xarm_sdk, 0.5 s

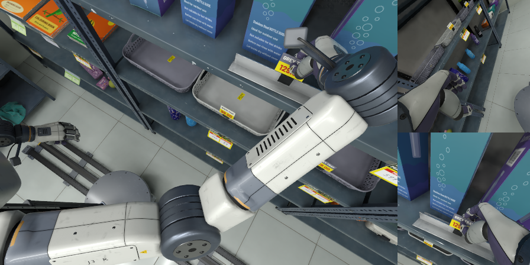R 685 -435 1373, 5 32 -95, 98 16 10, 0, tips 21 56 114, 22 68 126, 4 68 125, -12 69 122, -28 71 109. L 198 141 915, 12 0 -99, -82 56 -10, 41, tips 15 -19 124, 21 -75 126, 4 -74 125, -12 -75 122, -27 -77 109. Base. Camera 345 -461 1767, 25 23 -94, 64 -77 -2
right.set_servo_cartesian([684.6, -434.6, 1373.3, 174.0, -17.9, 100.8])
right.set_gripper_position(0)
right.move_thumb(20.9, 55.8, 114.0)
right.move_index(21.6, 67.6, 126.0)
right.move_middle(4.1, 67.6, 125.4)
right.move_ring(-12.3, 69.1, 121.9)
right.move_little(-27.9, 71.1, 109.5)
left.set_servo_cartesian([197.8, 140.6, 915.1, -174.3, 3.8, -124.1])
left.set_gripper_position(359)
left.move_thumb(15.3, -18.9, 124.0)
left.move_index(20.7, -74.6, 125.6)
left.move_middle(4.2, -74.3, 125.3)
left.move_ring(-12.2, -75.2, 121.6)
left.move_little(-27.4, -76.8, 109.4)
base.move(0.0, 0.0, 0.0)

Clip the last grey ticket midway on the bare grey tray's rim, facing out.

right.set_servo_cartesian([684.4, -434.6, 1373.3, 173.9, -17.9, 100.8])
right.move_thumb(22.6, 69.0, 104.9)
right.move_index(20.1, 59.5, 124.2)
right.move_middle(4.1, 67.8, 125.3)
right.move_ring(-12.3, 69.0, 121.9)
right.move_little(-27.7, 71.6, 109.3)
left.set_servo_cartesian([197.7, 140.6, 914.8, -174.3, 3.8, -124.1])
left.move_thumb(15.2, -19.0, 124.0)
left.move_index(20.7, -74.5, 125.6)
left.move_middle(4.6, -74.2, 125.0)
left.move_ring(-12.4, -75.4, 121.6)
left.move_little(-27.3, -77.1, 108.7)
